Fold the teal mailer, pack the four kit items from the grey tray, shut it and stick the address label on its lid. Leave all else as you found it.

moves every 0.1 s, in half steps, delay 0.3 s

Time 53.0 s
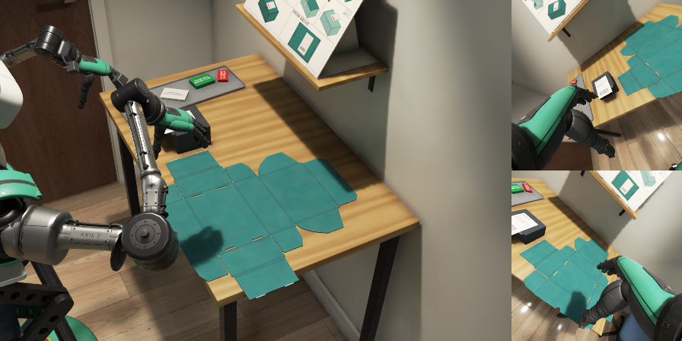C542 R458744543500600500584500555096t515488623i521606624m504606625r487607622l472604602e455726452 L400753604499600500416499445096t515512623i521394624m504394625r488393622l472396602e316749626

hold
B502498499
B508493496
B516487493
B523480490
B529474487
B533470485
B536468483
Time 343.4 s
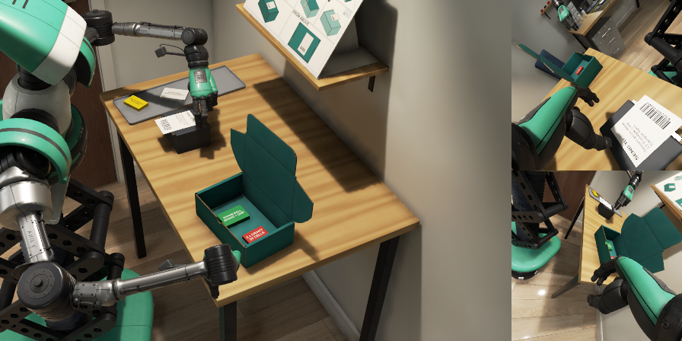C542 R483779468500600500494500600026t514527625i524567625m506567626r490541566l479539559e407747439 L461783635500600500480500598074t515498625i524409625m507408626r490460566l479461559e382742686

L462516602503518501500
L459518601502518499500
L456520600500518500500
L456522600501520502500
L456522600501520502500
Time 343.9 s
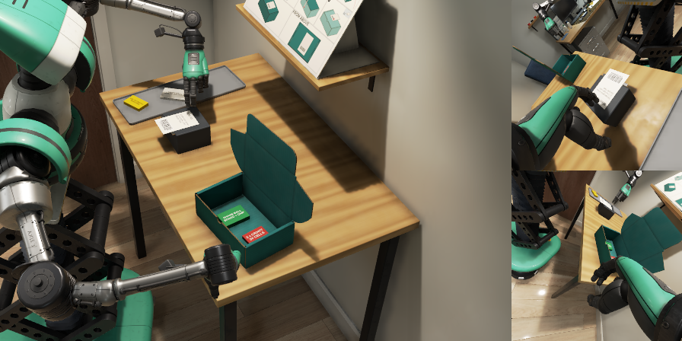C542 R483779468500600500494500600026t514527625i524567625m506567626r490541566l479539559e407747439 L452787662500600500497500600074t515498625i524409625m507408626r490460566l479461559e375718687

L456526599501520502500
L460532590501518502500
L465542573502516504500
L478556545
L491562518503504501500
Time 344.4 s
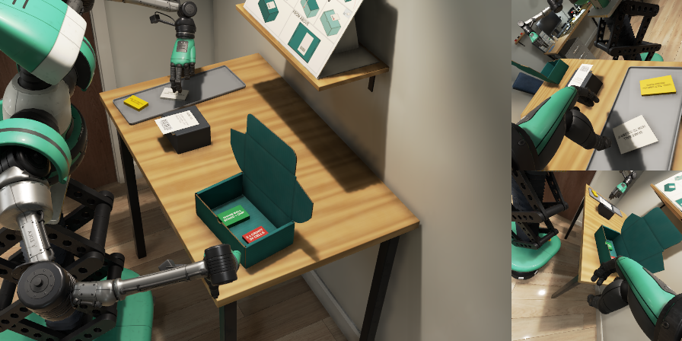C542 R483779468500600500494500600026t514527625i524567625m506567626r490541566l479539559e407747439 L440794690500600499515501599074t515498625i524409625m507408626r490460566l479461559e375719687

L499542503
hold
hold
hold
L499500498
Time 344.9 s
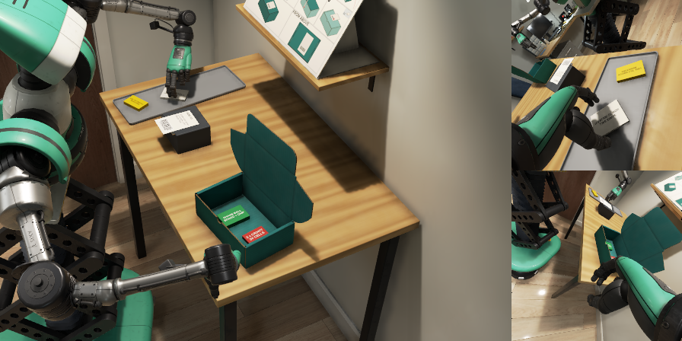C542 R483779468500600500494500600026t514527625i524567625m506567626r490541566l479539559e407747439 L438804694500600500518500598074t515498625i524409625m507408626r490460566l479461559e376727688

L499504498t501498500i500502500m500502499r500500499
L498508496t501500500i500500501m500501500
L497510495t500498500i500502500m500502500
L497510495t500501500i500499500m500499500
L497510495
L497510495t500501500r500500501
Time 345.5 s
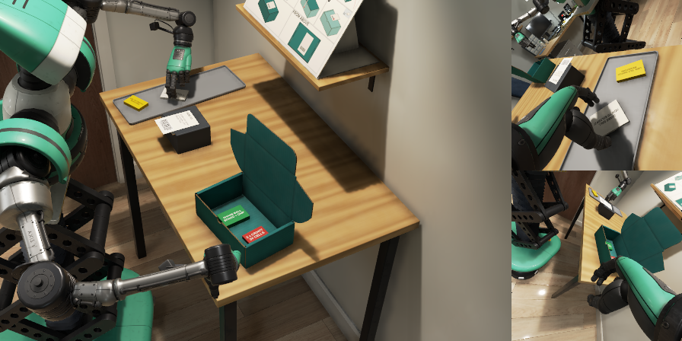C542 R483779468500600500494500600026t514527625i524567625m506567626r490541566l479539559e407747439 L438805694500600500518500598073t515497625i524409626m506410625r490460566l479461559e376727688

L498508496
L499508498
L500510500
L500512500
L500510500
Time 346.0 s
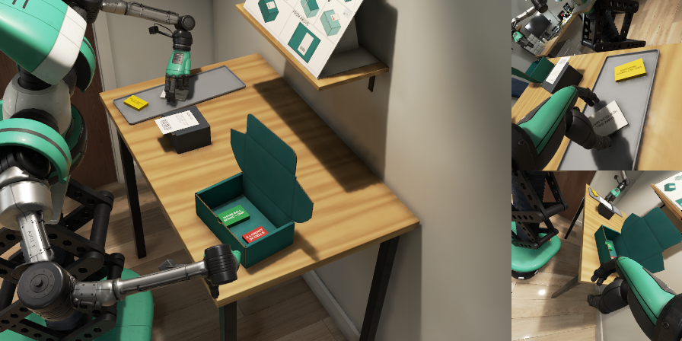C542 R483779468500600500494500600026t514527625i524567625m506567626r490541566l479539559e407747439 L438807693500600500518500598074t515498625i524409625m506409625r490460566l479461559e376727688

L500510500
L500512500
L500498500
Lm500500501
L501500502
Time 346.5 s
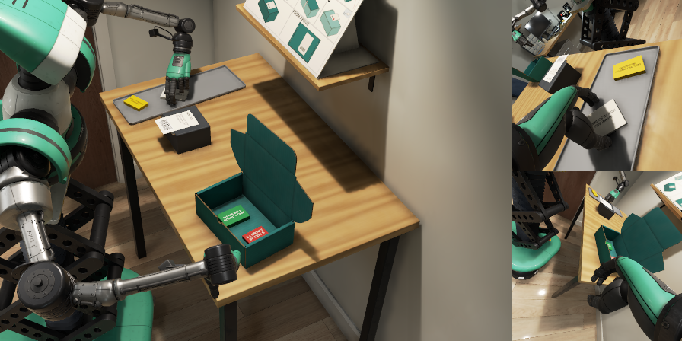C542 R483779468500600500494500600026t514527625i524567625m506567626r490541566l479539559e407747439 L438810693500600500518500598074t515498625i524409625m507409624r490460566l479461559e376729688

hold
hold
hold
L500504500
L500508500t500499500i500503500m500503500
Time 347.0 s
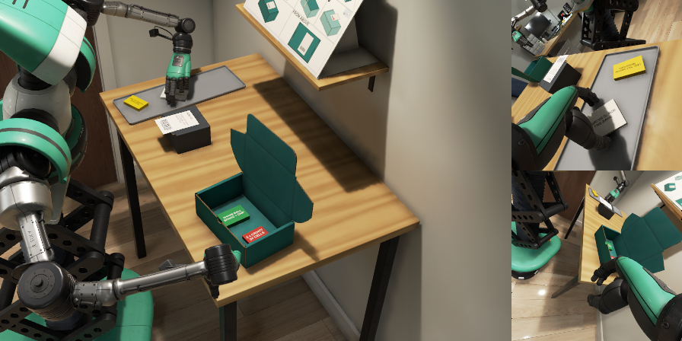C542 R483779468500600500494500600026t514527625i524567625m506567626r490541566l479539559e407747439 L438809693500600500518500598074t515498625i524409625m507409625r490460566l479461559e376729688

Lt500497500i500505500m500505500
Li500505500m500505501
Lt500497500i500505500m500505501
Lt500497500i500505500
Lt500497500i500505500m500505500
Lt500496500i500505500
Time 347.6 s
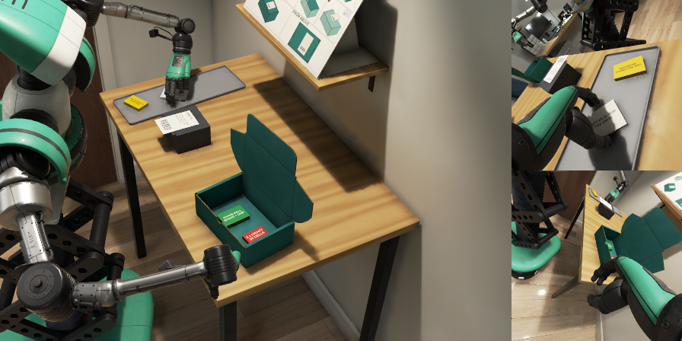C542 R483779468500600500494500600026t514527625i524567625m506567626r490541566l479539559e407747439 L438810692500600500518501598068t515496625i524414625m507411625r490460566l479461559e376729688

Li500505500
Lt500496500m500505501
Lt500496500i500505500
Lt500496500i500505500m499505500
Lt500496500i500505500
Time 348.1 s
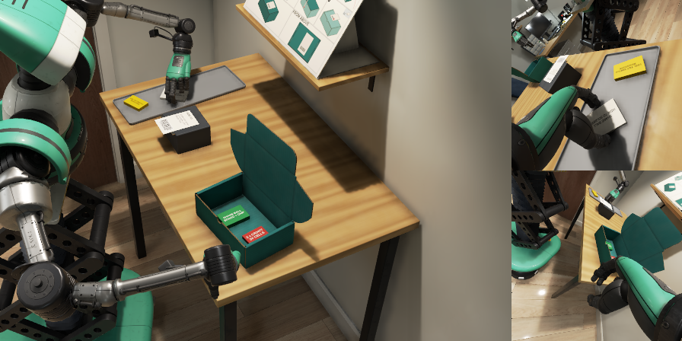C542 R483779468500600500494500600026t514527625i524567625m506567626r490541566l479539559e407747439 L438810692500600500518500598060t515492625i524419625m507415625r490460566l479461559e376729688

Lt500496500i500505500
Lt500496500i499500500m500505500
Lt500501500
Lm500504500
Lt501494500i500503500m500502500r500500499
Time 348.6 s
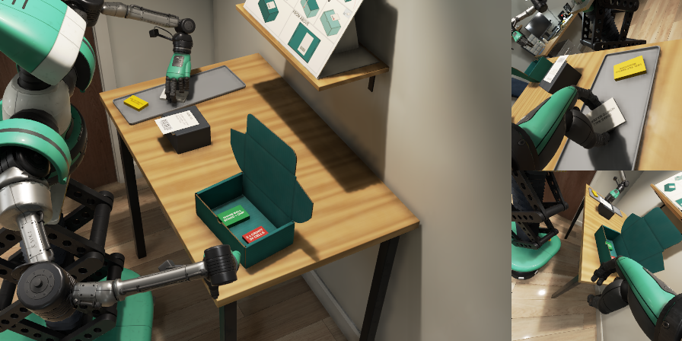C542 R483779468500600500494500600026t514527625i524567625m506567626r490541566l479539559e407747439 L438810692500600500518500598054t515489625i524420625m506420625r490460566l479461559e376729688

Lt501486499i500506500m500504500r500500497l500500498
Lt501480498i499509499m500506499l501500497
Li499510499m500507499r500500497
Lt500482497i499512498m500509498r500500497l501499497
Lr500500497
Li499511499r500500497l500500498
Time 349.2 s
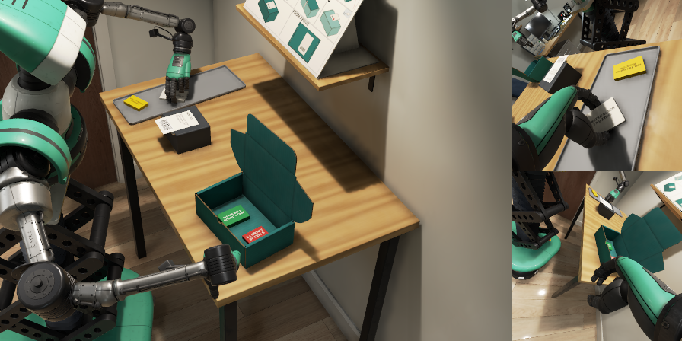C542 R483779468500600500494500600026t514527625i524567625m506567626r490541566l479539559e407747439 L438810692500600500518500598051t515487625i524421625m506421625r490460564l479461557e376729688

L499502503r500500497l500500498
L500480504
L502454504t501482498r500499498l500499498
L509428487500498500500
L515420463500494500500
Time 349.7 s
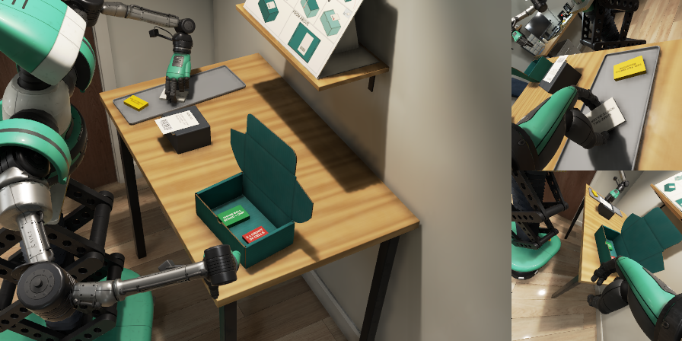C542 R483779468500600500494500600026t514527625i524567625m506567626r490541566l479539559e407747439 L437808693499600500518500598051t514488624i524422625m506421625r491460559l479460553e376728688

L526438436500488500500r499499499l500499499
L536462417499484498500
L541476408499482498500
L544478406497480499500r500499499
L544478404498480501500
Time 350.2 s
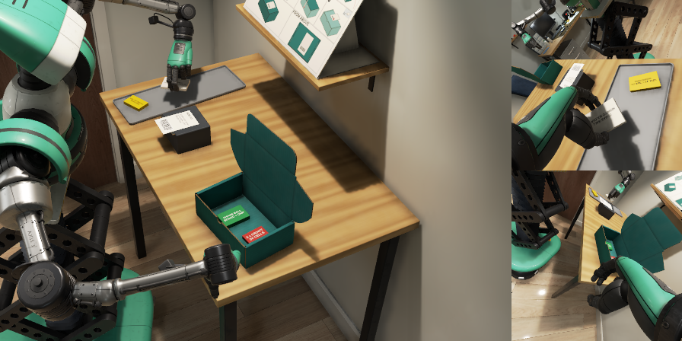C542 R483779468500600500494500600026t514527625i524567625m506567626r490541566l479539559e407747439 L442793683500600501512499599051t514488624i524422625m506422625r490459557l479459552e374717687

L544480404499482498500e513522503
L541480403499482498500
L540482401497482499500
L535484402497482499500
L531490402499482498500
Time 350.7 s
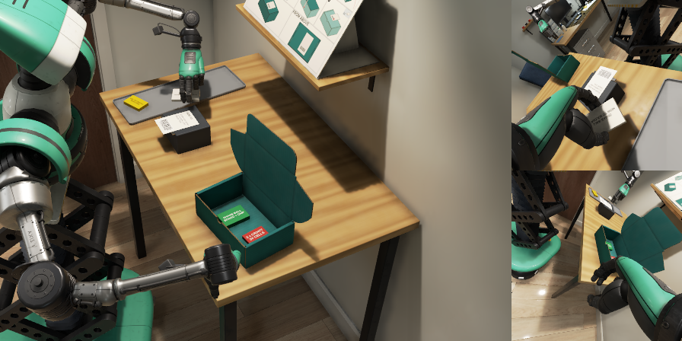C542 R483779468500600500494500600026t514527625i524567625m506567626r490541566l479539559e407747439 L453788658500600501495499600051t514488624i524422625m506422625r490458557l478459551e376721687

L527492397499482498500
L520496394499482498500
L518498394499482498500
L517500395499482498500
L517500395499484498500
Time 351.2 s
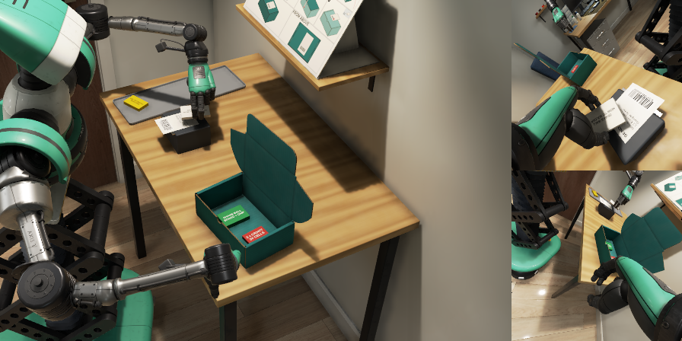C542 R483779468500600500494500600026t514527625i524567625m506567626r490541566l479539559e407747439 L461785631499600500479500598051t514488624i524422625m506422625r490458556l478459551e384747685

L517500395500484500500
L517500395498484501500
L517500395497482499500
L520500398499482498500
L526502400499484498500
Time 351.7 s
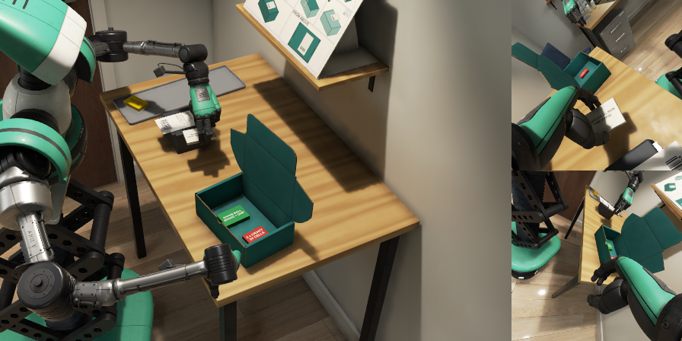C542 R483779468500600500494500600026t514527625i524567625m506567626r490541566l479539559e407747439 L466785603499600501464499593051t514488624i524422625m506422625r490458556l478459551e400761675

L538504402499486498500
L550508408500488500500t503481498i500509499r500499499
L558510415500488500500
L561510418499488498500
L564510418499490498500
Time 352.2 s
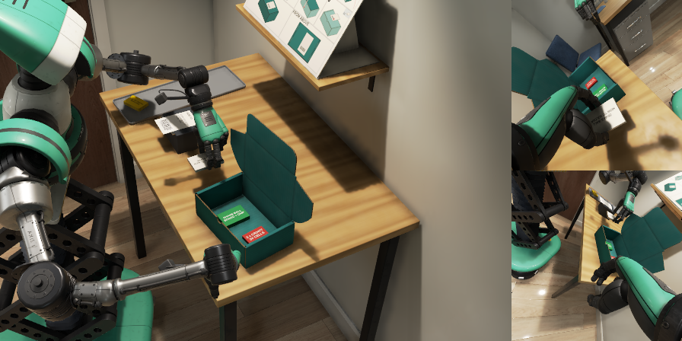C542 R483779468500600500494500600026t514527625i524567625m506567626r490541566l479539559e407747439 L474785577500600500451500587051t514488624i524422625m506422625r490458556l478459551e418769657

L561508425499490498500
L538506452
Lt500482497
hold
hold
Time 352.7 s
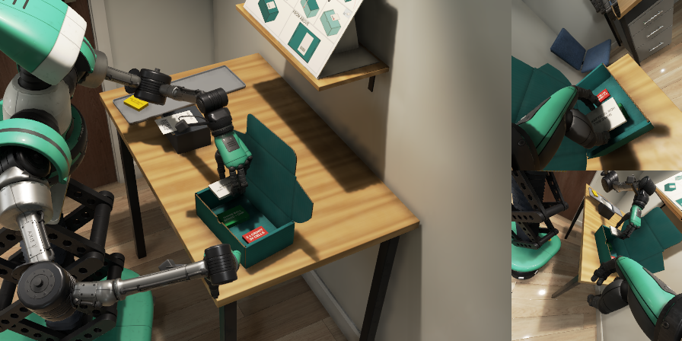C542 R483779468500600500494500600026t514527625i524567625m506567626r490541566l479539559e407747439 L490787555500600500443499582051t516488625i525422626m506422625r490457556l478459551e431768638

hold
hold
L501502502
L501502502
hold
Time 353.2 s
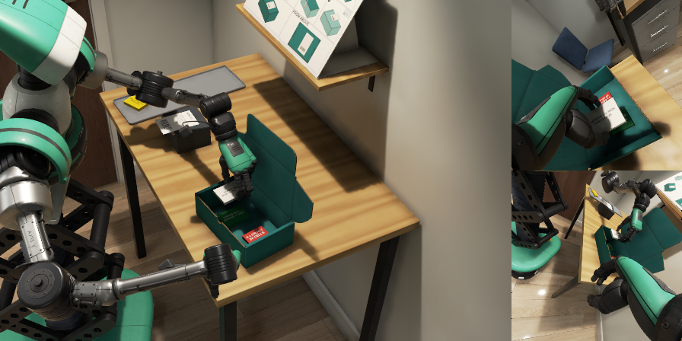C542 R483779468500600500494500600026t514527625i524567625m506567626r490541566l479539559e407747439 L491787555500600500443500582051t515488624i525422626m506422625r490457556l478459551e431768638

hold
hold
L498528492
L499556485500498500500
L499564485
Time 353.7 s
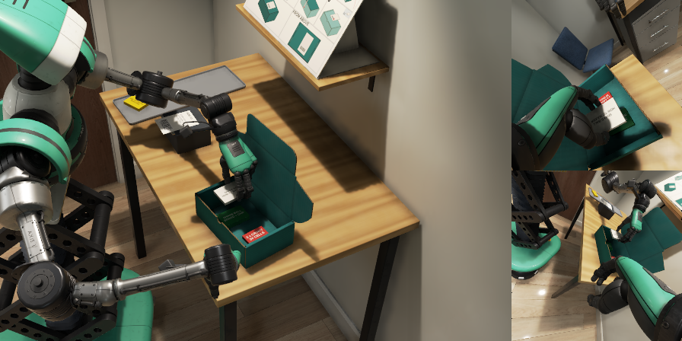C542 R483779468500600500494500600026t514527625i524567625m506567626r490541566l479539559e407747439 L491788555500600500443500582051t515488624i525422626m506422625r490457556l478459551e431768638

L499554489
L499542494500500500500
L499534498
L500528500
L500524500
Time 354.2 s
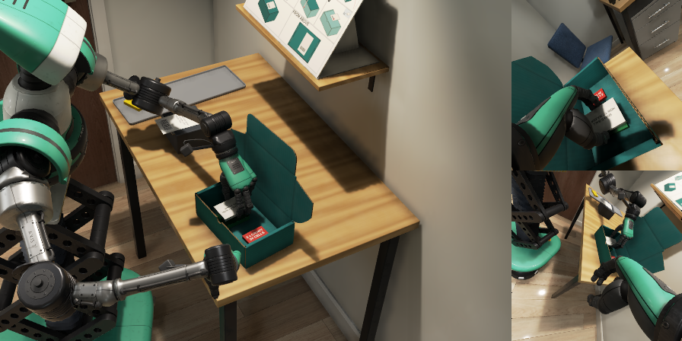C542 R483779468500600500494500600026t514527625i524567625m506567626r490541566l479539559e407747439 L491802552500600500442500582051t515488624i525422626m506422625r490457556l478459551e428773636

L500516500
Lt501486499i499507499m499507499
Lt500495500i500502500m500502500
Lt500501500i500499500m500499500
Lt500501500i500498500
